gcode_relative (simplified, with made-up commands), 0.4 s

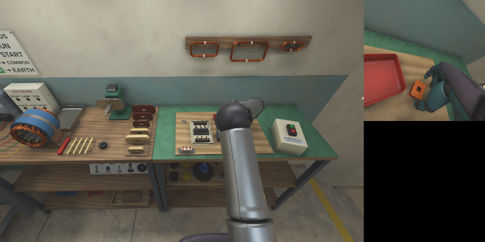R 750 -174 57, 2 5 -100, 89 -45 0, 39, tips 15 10 124, 15 83 125, 6 44 75, -10 40 66, -22 39 60. Camera 26 158 730, 72 4 -69, 6 -100 0

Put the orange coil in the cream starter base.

G91 G1 X0.0 Y0.0 Z-15.7 A0.0 B0.0 C0.0 S39.0
